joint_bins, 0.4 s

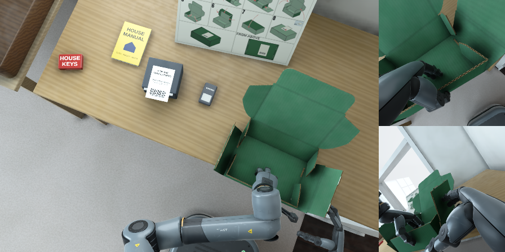R joints -30 20 -1 108 122 -42 -34, 400 -152 839, 25 95 -17, 95 -21 22, 96, tips 17 -10 123, 29 109 122, 6 109 124, -18 105 122. L joints 17 24 -55 110 16 -88 63, 422 12 802, -37 -6 -93, -93 2 36, 52, tips 24 -42 120, 29 -106 123, 6 -113 122, -18 -107 121. Torso joints 689. Base. Camera 379 252 1888, 15 6 -99, 37 -93 0

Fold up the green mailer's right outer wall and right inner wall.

122 105 148 104 148 124 112 255 128 127 128 127 123 131 128 128 128 128 129 127 128 128 128 128 128 127 128 98 128 128 128 128 128 128 128 128 128 128 128 128 127 128 128 128
